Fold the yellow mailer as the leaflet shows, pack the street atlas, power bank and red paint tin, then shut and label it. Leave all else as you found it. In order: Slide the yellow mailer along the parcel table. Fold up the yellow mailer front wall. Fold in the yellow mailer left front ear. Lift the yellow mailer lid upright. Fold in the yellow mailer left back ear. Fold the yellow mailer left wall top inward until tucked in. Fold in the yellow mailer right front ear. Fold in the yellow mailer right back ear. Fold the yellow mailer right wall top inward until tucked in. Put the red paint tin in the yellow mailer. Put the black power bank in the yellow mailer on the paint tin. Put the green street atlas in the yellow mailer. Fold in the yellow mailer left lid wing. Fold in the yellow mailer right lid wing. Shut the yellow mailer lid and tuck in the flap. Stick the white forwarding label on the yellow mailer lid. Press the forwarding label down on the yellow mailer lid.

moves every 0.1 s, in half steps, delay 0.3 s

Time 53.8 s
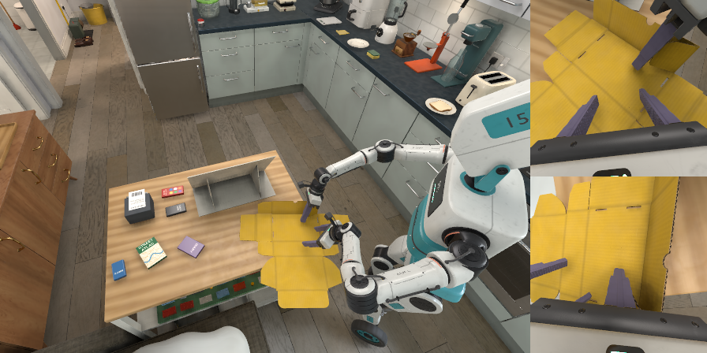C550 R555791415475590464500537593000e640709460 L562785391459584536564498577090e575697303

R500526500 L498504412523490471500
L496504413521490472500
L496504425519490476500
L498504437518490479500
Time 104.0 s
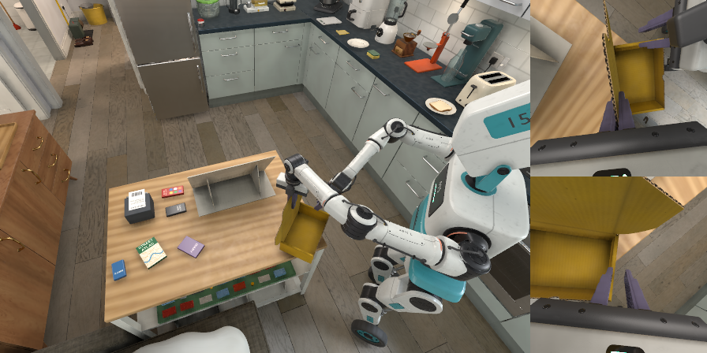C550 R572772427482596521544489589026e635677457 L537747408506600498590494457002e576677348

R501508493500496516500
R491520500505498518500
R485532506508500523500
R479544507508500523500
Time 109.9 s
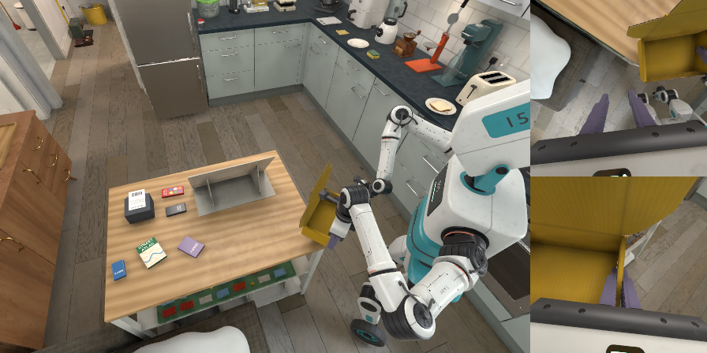C550 R592770438447579532551500586009e645672474 L566719356500600500551500586044e583665284

B527498439
R501500502 B530498432
B532498427
B533498424
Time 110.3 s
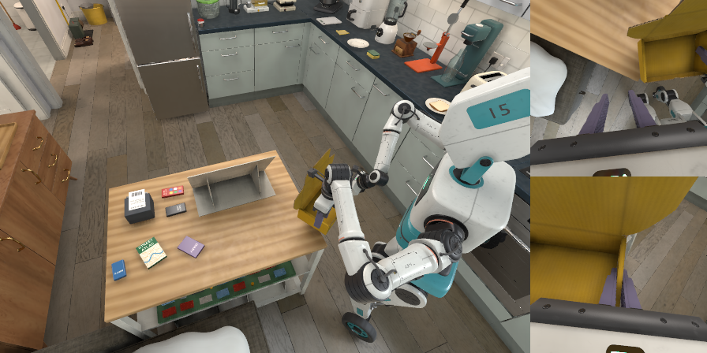C550 R595770455451579538562500579009e651672482 L558719377500600500562500579044e568665300

R500500500 L501500501 B533497424
B533497425
B532498427
B530498431
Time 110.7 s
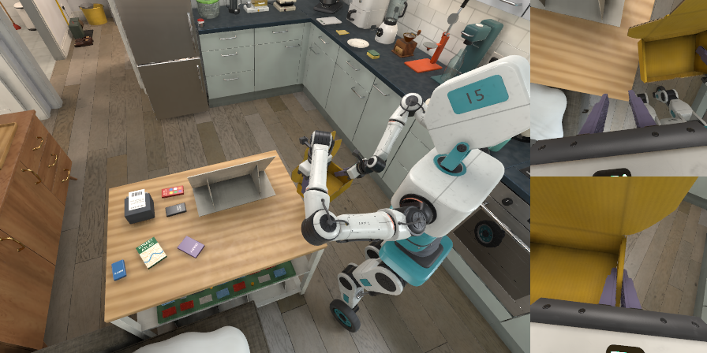C550 R605770483461579548578500563009e665672496 L551719415500600500578500563044e544665336

B527499437
L501500498 B524499445
B520499455
L499500497 B515499466
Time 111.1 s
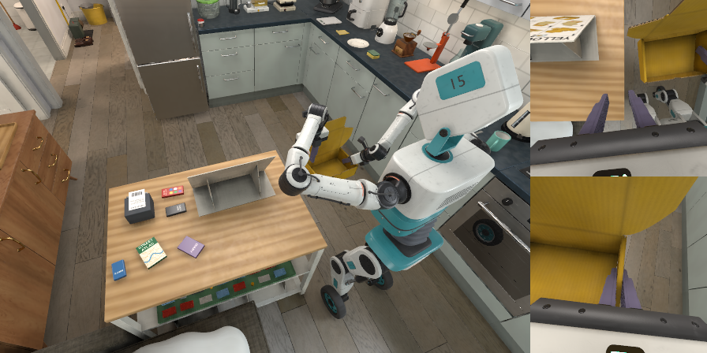C550 R620771506473579555590500545009e682672506 L553719452500600500590500544044e529665378

B510500476
R499498497 B505500488
R496498499 L497500497 B503500497
L499500497 B507500500
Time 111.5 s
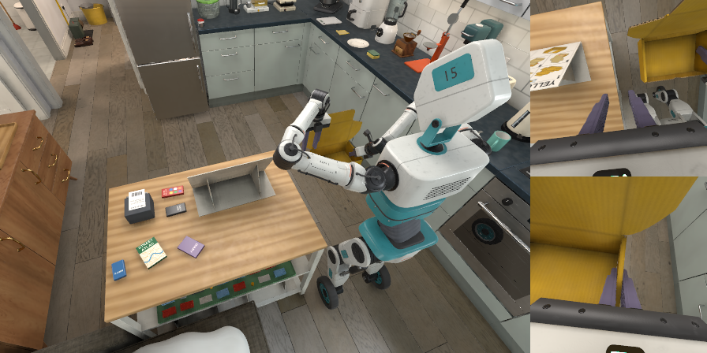C550 R631771518480579558594500533009e694672511 L558719473500600500595500532044e524665405

Le501494496 B514500500
R499502502 B522500499
L499500502 B530500499
B536500499
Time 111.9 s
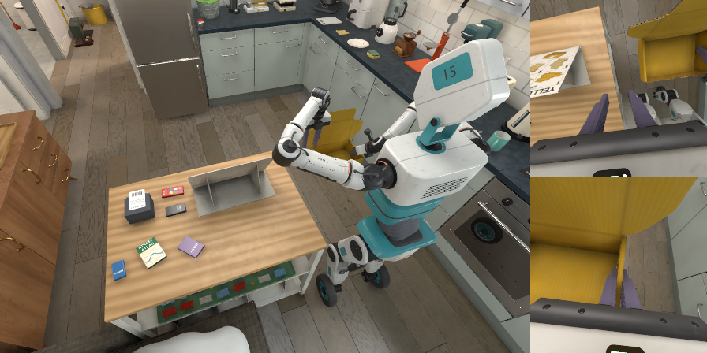C550 R632770521481579559595500531009e695672512 L558719476500600500595500531044e523666410

B542500499
B547500498
B552500498
B557500498
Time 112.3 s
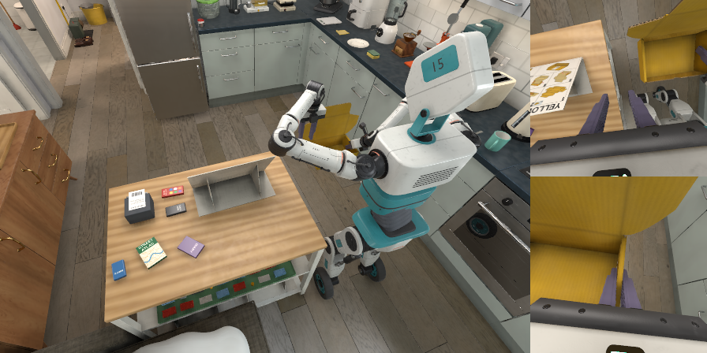C550 R628770534481579559595500531009e692672523 L554719489500600500595500531044e520665422

B561500498
B564500498
B567500498
B569500498
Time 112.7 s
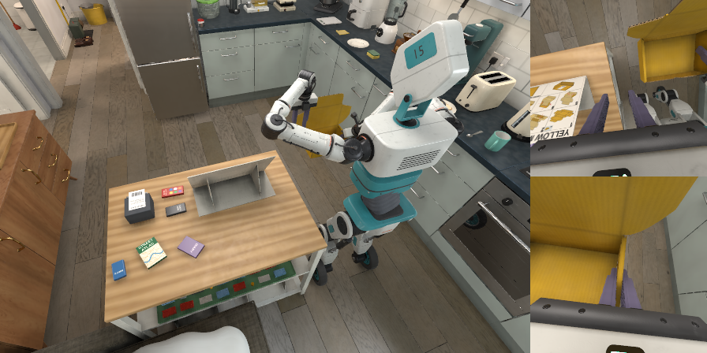C550 R621770557481579559595500531009e686672545 L547719513500600500595500530044e513665444

B571500498
B571500498
B571500498
B570500498
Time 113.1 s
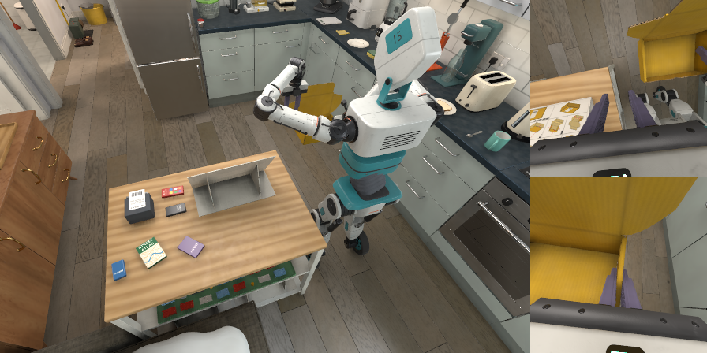C550 R613770585482579559595500530009e677672573 L538719542500600500595500530044e504665473

B569499497
B566499497
B563500498
B559500499
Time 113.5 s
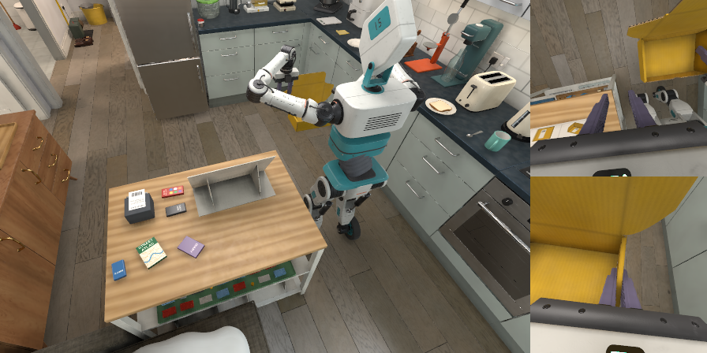C550 R604771616482579559596500529009e669672602 L529719572500600500596500529044e495665504

B555500499
B550500498
B545500498
B539500499
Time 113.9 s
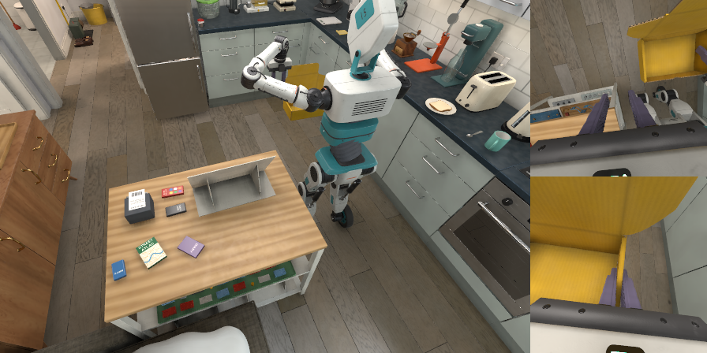C550 R597771642482579559596500529009e661672629 L522719599500600500596500529044e487665532

B533500499
B526500499
B519500499
B512500500
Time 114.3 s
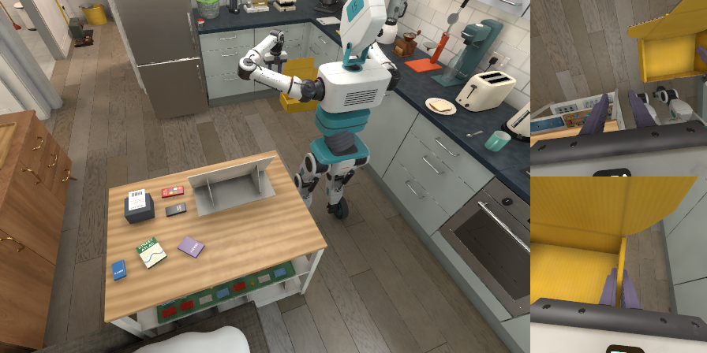C550 R591771662483579559596500528009e655672652 L516719620500600500596500528044e480665555

B506500500
B503500503
B506500509
B512500516
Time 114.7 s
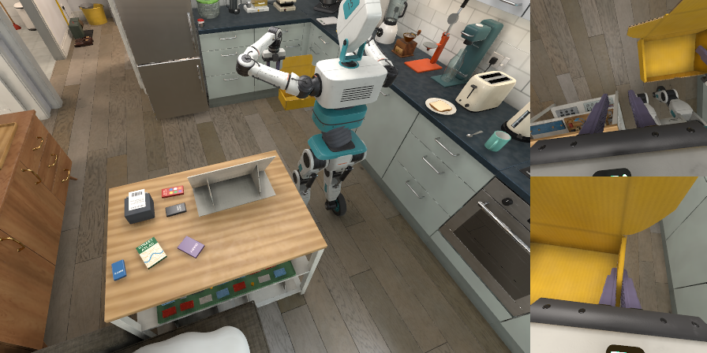C550 R590771668483579559596500528009e653672657 L515719625500600500596500528044e478665561

B518500523
B522501529
R498500499 L498500499 B527501536
B531501542
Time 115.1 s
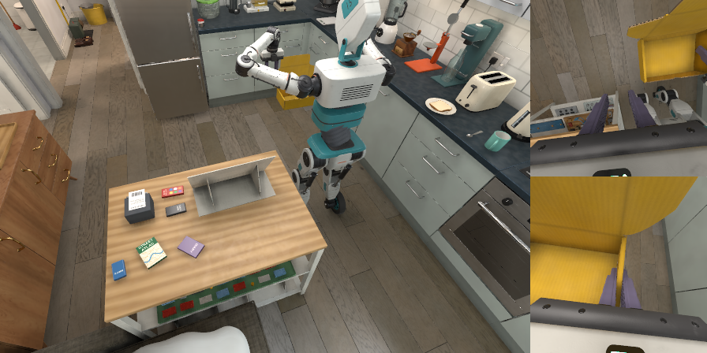C550 R585770670481579559595500532009e650672661 L511719625500600500595500531044e477665560

R497500501 B535501548
B539502554
B543503559
L498502499 B547503563
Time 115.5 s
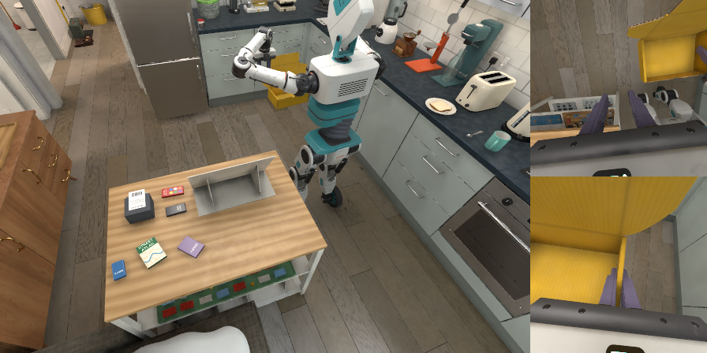C550 R567770677474579556591500542009e634672675 L499719624500600500591500542044e474665556

B550503568
B553503572
R498500499 L498500499500498500500 B555504575
L498500499 B557504577
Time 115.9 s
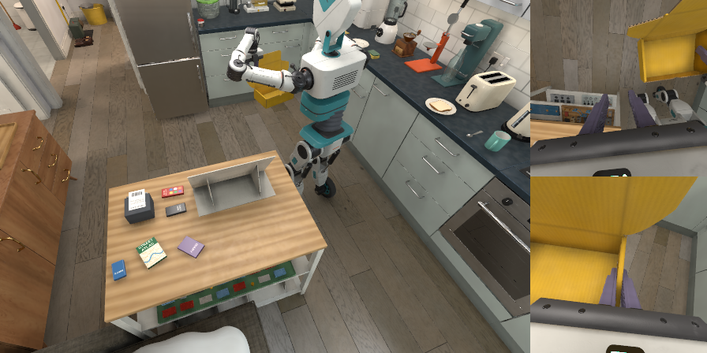C550 R538770685464579550581500558009e606672694 L481719620500600500581500558044e469665548

B558504580
B559505582
B560505583
R499498498 B561505583
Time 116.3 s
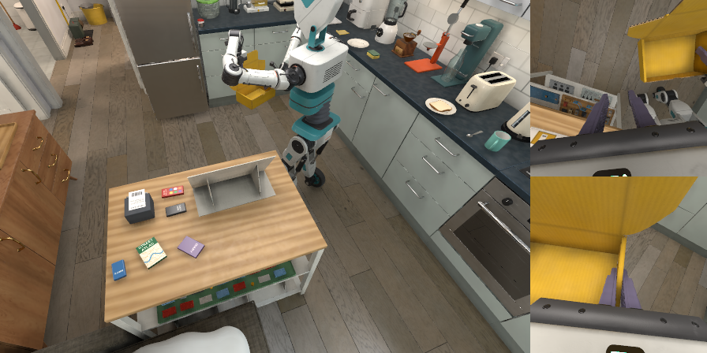C550 R500771686454579540565500576009e564672710 L459719610500600500565500576044e464665537

B561504583
B560504582
B559505581
B558505580
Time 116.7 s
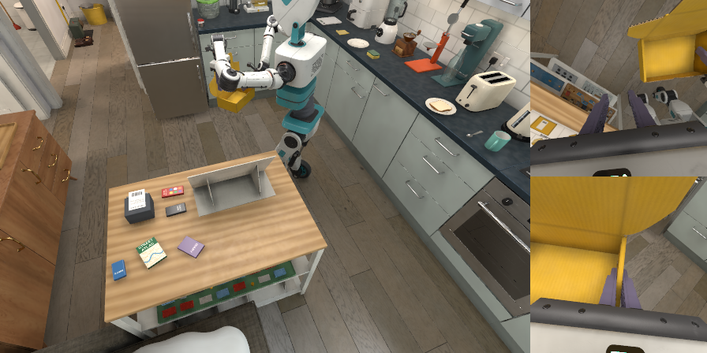C550 R459771678445579527544500590009e516672717 L439719594500600500544500590044e462665525

B557504577
B554503574
B552503571
B549503567
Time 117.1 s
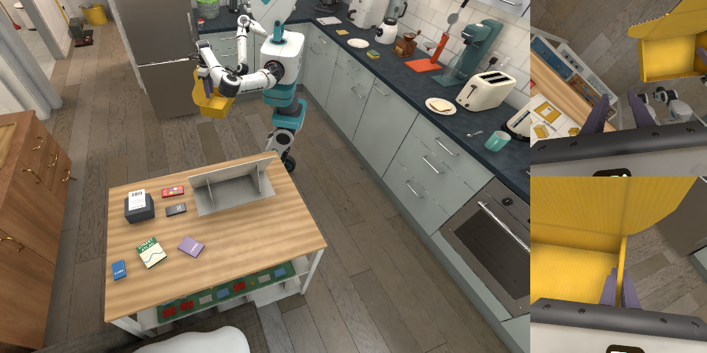C550 R422771659440579513521500598009e467672712 L424719573500600500520500598044e464665512

B546503562
B542502557
B538502552
B534502547
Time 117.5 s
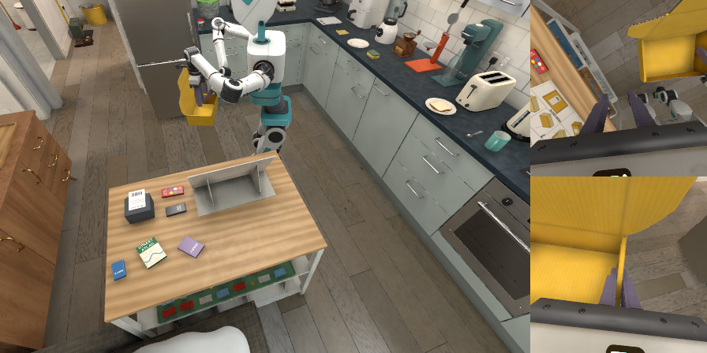C550 R393771635439579499497500600009e419672693 L415719551500600500496500600044e468665499

B530501541
L500500502 B525500535
R502500502 B520500528
R502498502 B515501521
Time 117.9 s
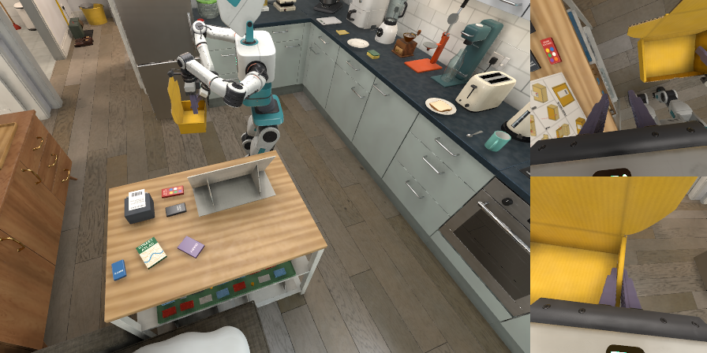C550 R379771618439579490484500599009e400672681 L412719538500600500483500599044e471665494

L502500500500502500500 B511500514
R500498502 L500500500 B506500508
B503500503
B506500502
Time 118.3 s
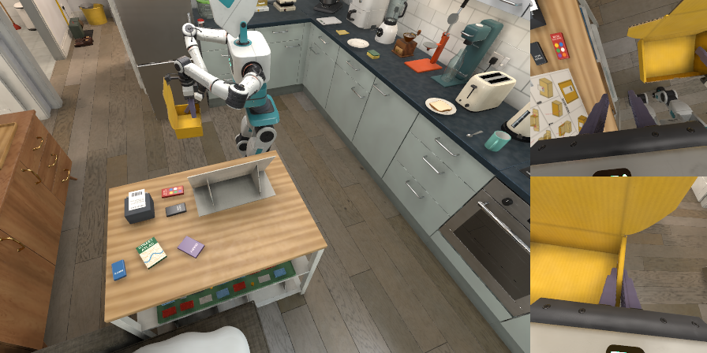C550 R372771607440579485476500597009e386672671 L411719530500600500476500597044e474665491

B514500504
B523500507
B531500509
B537500511
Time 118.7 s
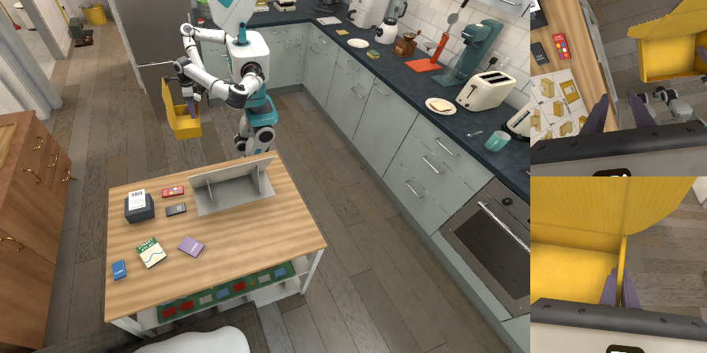C550 R370770605440579485475500597009e383672669 L410718529500600500475500597044e473665490

B543501514
B549501516
B554501517
B559501518
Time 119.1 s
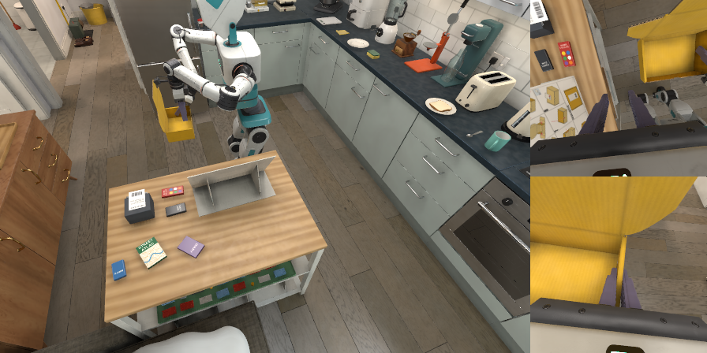C550 R357770598441579483472500596009e370672663 L399719523500600500472500596044e465665487

B563501519
B566501520
R501500498 B568501521
R501500498 B569501522
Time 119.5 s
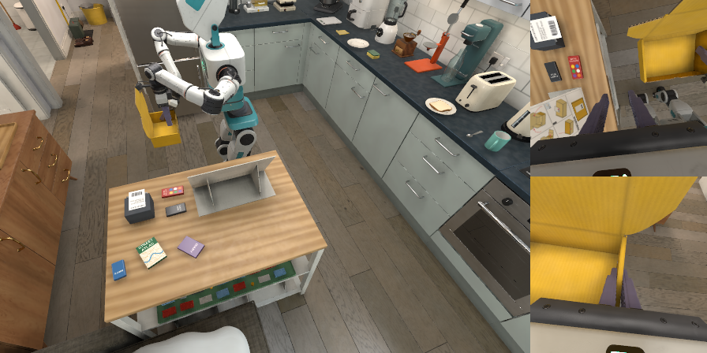C550 R335770585442579480467500594009e346672650 L381719512500600500467500594044e449665479

B570502522
B570502522
B570501522
B568501521
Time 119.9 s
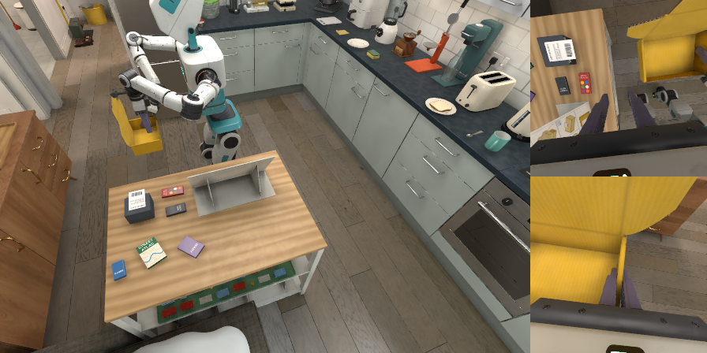C550 R309771566443579476461500592009e316672633 L359719497500600500461500592044e430665469

B565501520
B561501519
B557501518
B553501517
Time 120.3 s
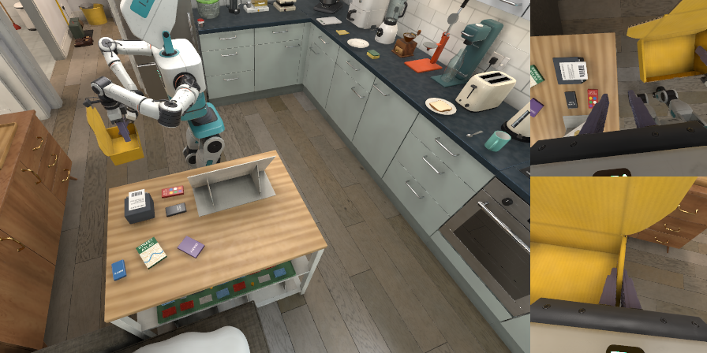C550 R284771546445579472455500589009e286672613 L339719480500600500455500589044e411665457

B548501515
B541501513
B534500510
B528500508
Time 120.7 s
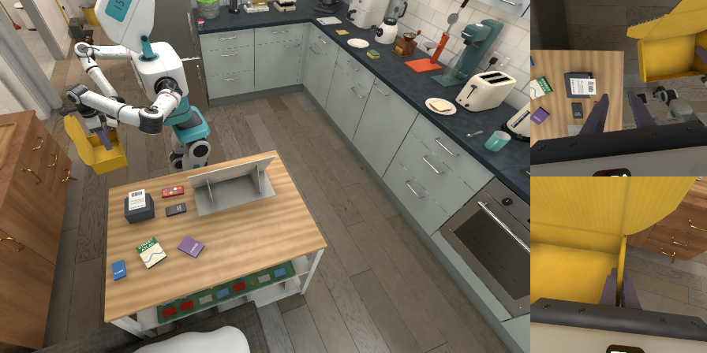C550 R265771528447579469450500587009e262672595 L323719465500600500450500587044e396665446

R501498503 B521500506
B513500504
hold
hold
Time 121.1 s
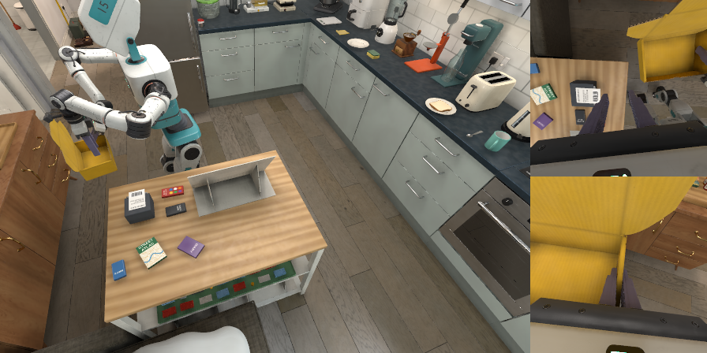C550 R254771518448579468447500585009e248672583 L314719457500600500448500585044e387665439

hold
hold
hold
L526518467500516500540
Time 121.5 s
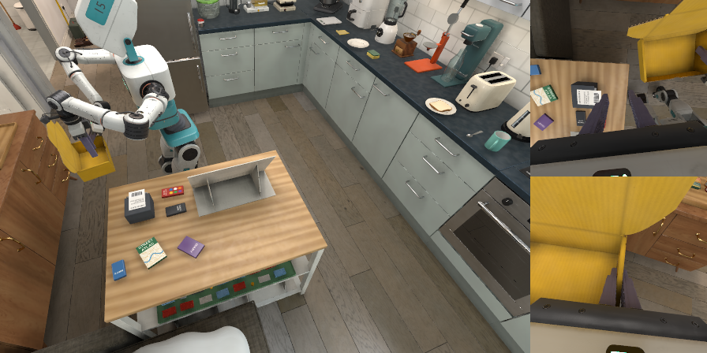C550 R252770517448579467447500585009e245672581 L313719456500600500447500585044e385665437

L552534436500530500540
L565542423500536500540
L562540423500538500540
L560540424500536500540
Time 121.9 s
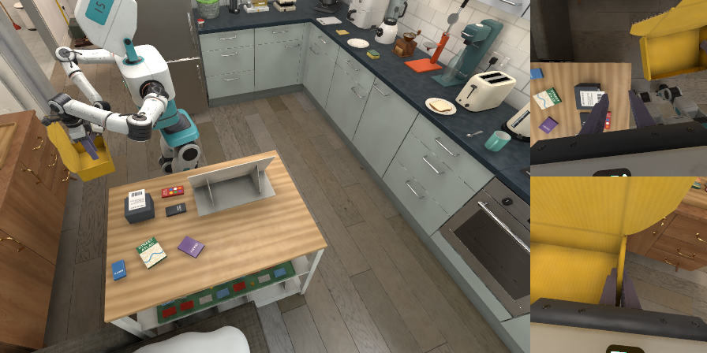C550 R252771517448579467447500585009e245672581 L318722448500600500457500590044e392670437

L560540424498536499540
L562540423498536499538
L562540423498536499500
L560540424498538499500
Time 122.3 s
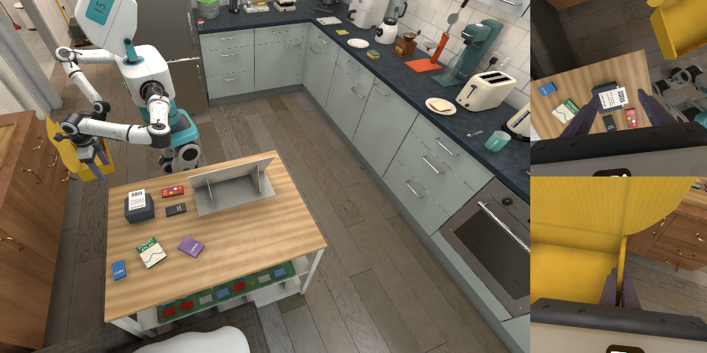C550 R252771517448579467447500585009e245672581 L330730434499600501480499598092e403677439

L560540424498538499500
L560540424498536499500
L561540425498536499500
L561540425498536499500
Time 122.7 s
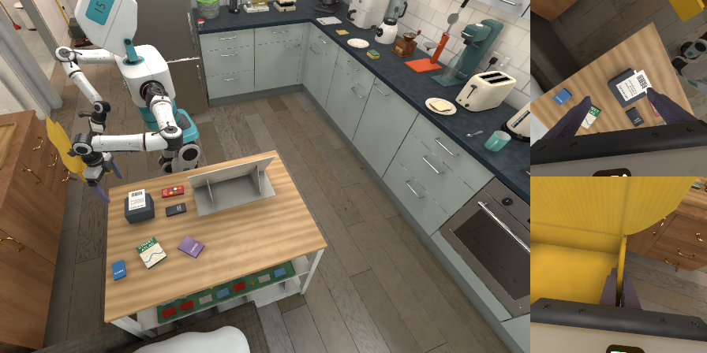C550 R252770517448579467447500585009e245672581 L343739417500600501509499600122e412683443

L560540424500536500500
L560540424500538500500
L560540424497538501500
L560540424497536501500
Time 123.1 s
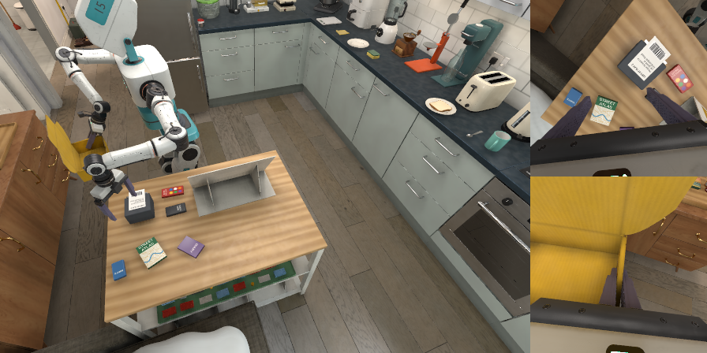C550 R252770517448579467447500585009e245672581 L357748400500600501535499594122e416685445

L558542423498536499500
L553550427498534499500
Re501500503 L547560437497530501500e456494480
L530568460497520501500
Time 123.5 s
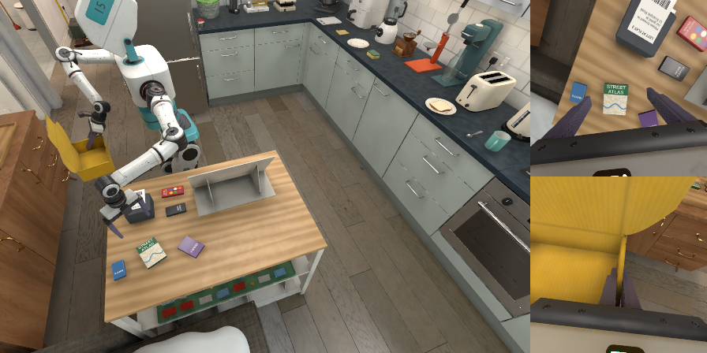C550 R252770517448579467447500585009e245672581 L371757383500600501560499580122e415685444

L511564479
L502544494498502499500
hold
hold
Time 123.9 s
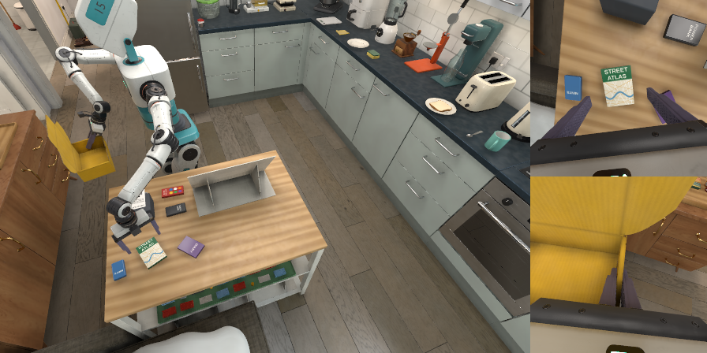C550 R252771517448579468447500585009e245672581 L379771372500600501573500568122e406684440

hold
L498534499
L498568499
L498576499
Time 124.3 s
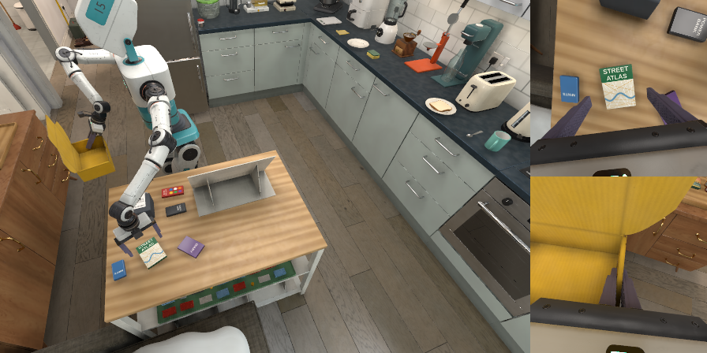C550 R252770517448579468447500585009e245672581 L379774371500600500574500568122e404685439

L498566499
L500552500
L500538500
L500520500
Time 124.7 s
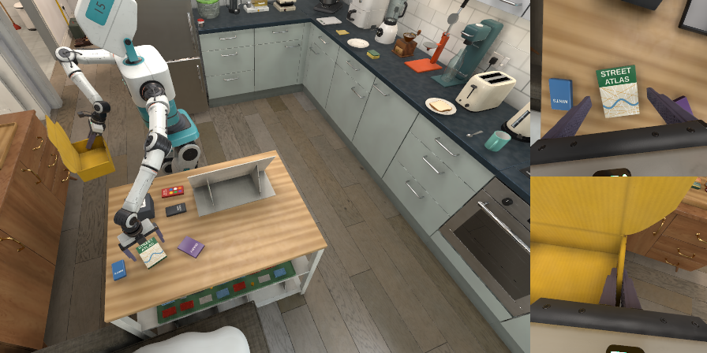C550 R252771517448579468447500585009e245672581 L379788371500600500574500568122e398689437

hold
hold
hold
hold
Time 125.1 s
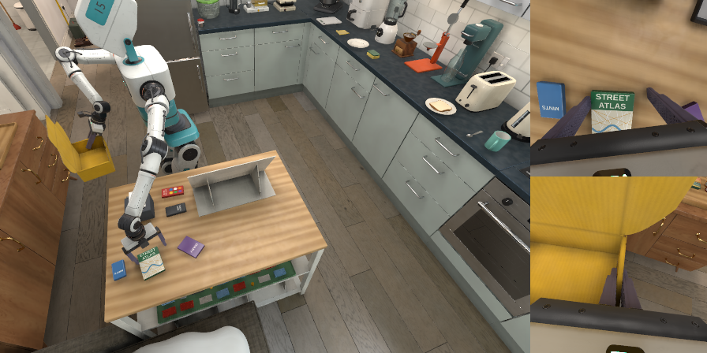C550 R252771517448579468447500585009e245672581 L379795371500600500574500568122e394693437

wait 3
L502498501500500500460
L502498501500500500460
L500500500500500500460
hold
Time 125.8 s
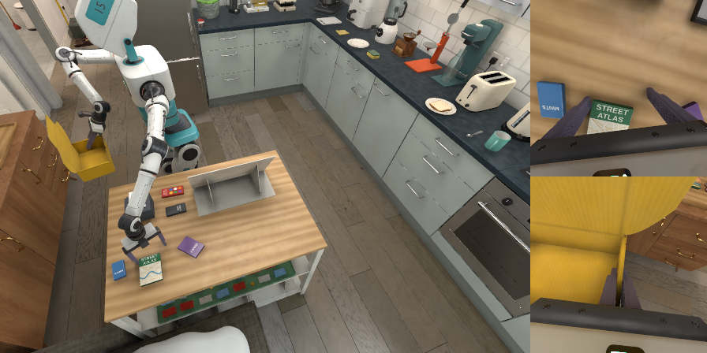C550 R252771517448579468447500585009e245672581 L379794371500600500574500568122e394693437

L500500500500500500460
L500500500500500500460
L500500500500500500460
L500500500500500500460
